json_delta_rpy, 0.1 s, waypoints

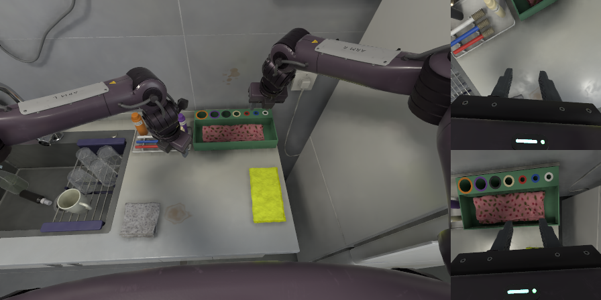R 671 -151 227, 35 7 -93, 1 -100 -7, 45. L 529 131 186, 18 -1 -98, -52 -85 -9, 45. Base. Camera 129 -3 767, 56 -3 -83, -5 -100 0

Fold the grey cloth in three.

{"right": {"position": {"x": 0.1, "y": -0.5, "z": 0.0}, "rotation": {"roll": 0.1, "pitch": 0.0, "yaw": 0.1}}, "left": {"position": {"x": -26.5, "y": 21.2, "z": -9.7}, "rotation": {"roll": 1.5, "pitch": 1.6, "yaw": -7.0}}, "base": {"forward": 0.0, "left": 0.1, "turn_left": 0.0}}
